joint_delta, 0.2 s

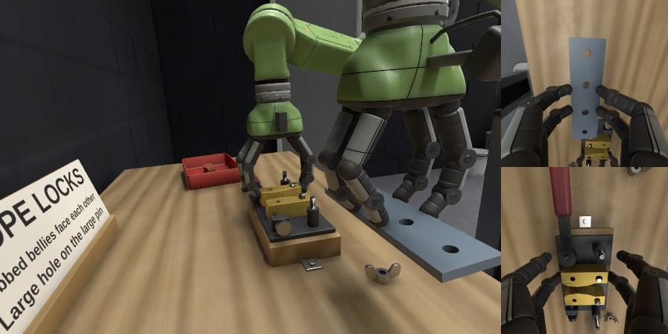R joints -20 15 34 51 137 124 -22, 553 -25 930, 0 0 -100, -100 2 0, 97, tips 18 -57 147, 18 57 147, -18 42 148, -18 -42 148. L joints 4 -5 54 62 122 145 -63, 518 227 987, 0 0 -100, 100 -3 0, 34, tips 19 24 144, 18 -26 146, -18 -26 146, -18 27 145. Torso joints 826. Base. Camera 690 439 1100, -18 -95 -27, -98 21 -7

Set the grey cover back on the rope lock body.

R500497498503503496503501t500499500i500499500m500481498r500519498 L500498503500498502499485t500467483i500545478m500543478r500452466 B500500500
